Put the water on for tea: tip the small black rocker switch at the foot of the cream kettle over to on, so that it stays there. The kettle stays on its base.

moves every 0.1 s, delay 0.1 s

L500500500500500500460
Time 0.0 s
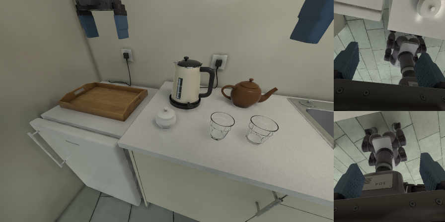C537 R551505287500600500596500471094e627476246 L458510353501600500596499470094e388480304

L507503502500499500460
L519507504501497500460
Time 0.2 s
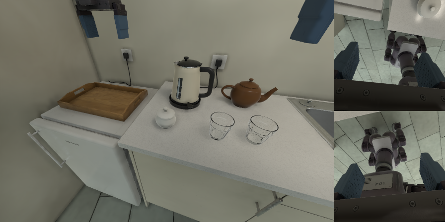C537 R551505287500600500596500471094e627476246 L458510353501600500596499471093e388480304

L532513506501496500460
L543520507502494500460
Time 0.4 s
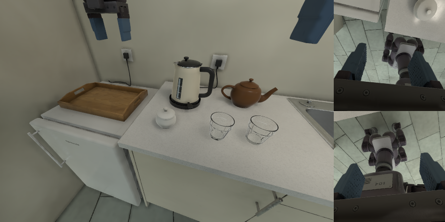C537 R551505287500600500596500472094e627476246 L464512354501600501596499473064e391479306

L547525507502493500460e534493519
L548527506502493500460e537494519
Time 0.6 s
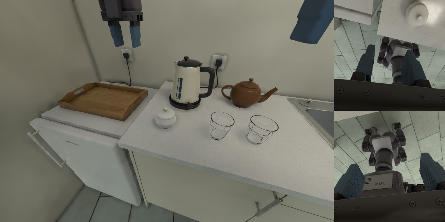C537 R551505287500600500596500472094e626476246 L471516356501600502597500477045e397478310

L547528505502493500469e536497518
L545530505502493499500e537500518
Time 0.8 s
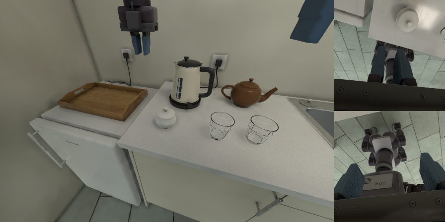C537 R551505287500600500596500472094e626476246 L484523357500600503599501483009e405477314

L544531506502493499500e537502517
L543533506502493500500e541505517
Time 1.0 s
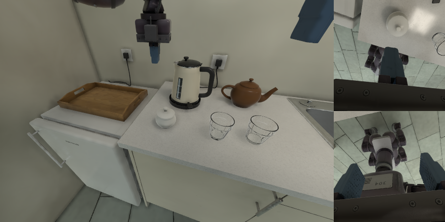C537 R551505287500600500596500472094e626476246 L494530358500600504599500488000e414477318

L542535507502493500500e542507516
L541536509503493499500
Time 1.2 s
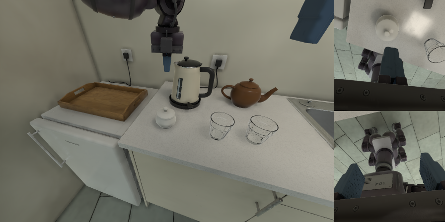C537 R551505287500600500596500472094e627476246 L503537360500600506600501494000e423478322

L539537511503493499500
L537539512502493500500
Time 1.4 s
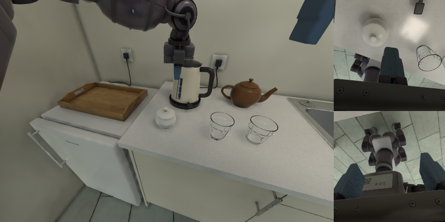C537 R551506287500600500596500472094e626476246 L512545362500600508600500499000e432480325

L532536512502494500500
L525531512502495499500
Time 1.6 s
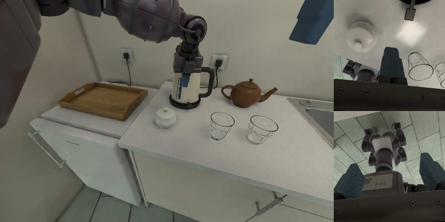C537 R551506287500600500596500472094e626476246 L520554364499600508600501504000e441484329

L517523511502496499500e522512505
L511517509501497500500
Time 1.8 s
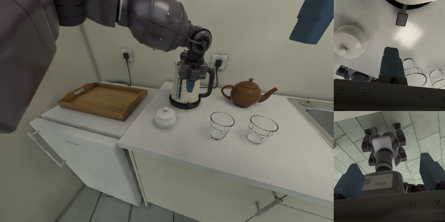C537 R551506287500600500596500472094e626476246 L525560367499600510600500508000e448488331

L506509506
L502504503
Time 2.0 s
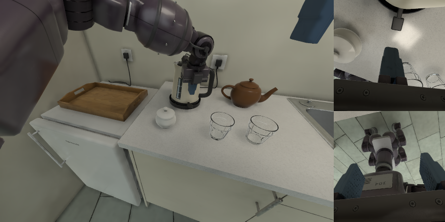C537 R551505287500600500596500472094e626476246 L527563369499600510600500510000e452490331

hold
hold
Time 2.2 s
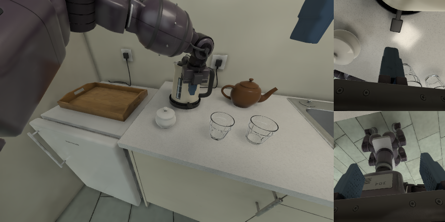C537 R551505287500600500596500472094e627476246 L527564369499599510600500510000e452491331

L500501500
L501510502
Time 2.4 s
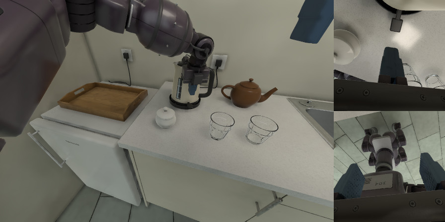C537 R551505287500600500596500472094e626476246 L527564369499599510600500510000e452491332

L503518505
L504524507
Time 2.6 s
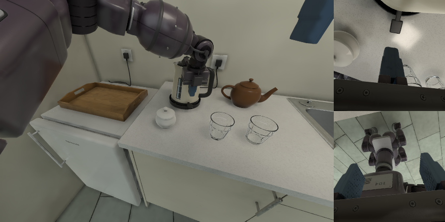C537 R551505287500600500596500472094e627476246 L528567370499599510600500510000e453492332

L505526508
L504527507
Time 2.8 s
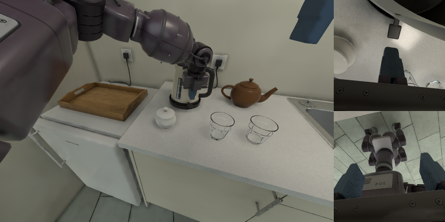C537 R551506287500600500596500472094e626476246 L529572371499600510600500510000e454495333

L504526506
L503523504e508511502
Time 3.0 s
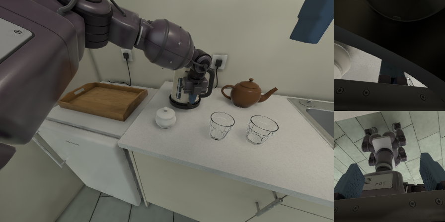C537 R551505287500600500596500472094e626476246 L530578373499600510600500510000e457499334

L502519502
L500514501
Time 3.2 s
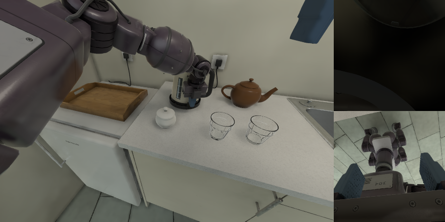C537 R551505287500600500596500472094e626476246 L530583373499599510600500510000e458502335

L499512500
L500510500
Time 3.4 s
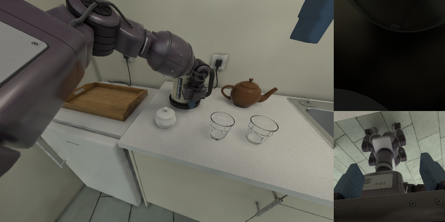C537 R551505287500600500596500472094e626476246 L530586374499599510600500510000e459504335

L500510500
L500506501
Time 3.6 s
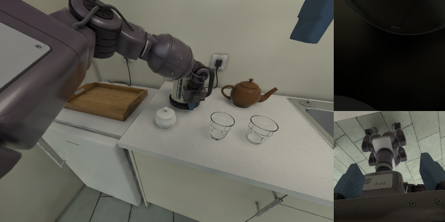C537 R551505287500600500596500472094e627476246 L530588374499599510600500510000e460505336

hold
hold
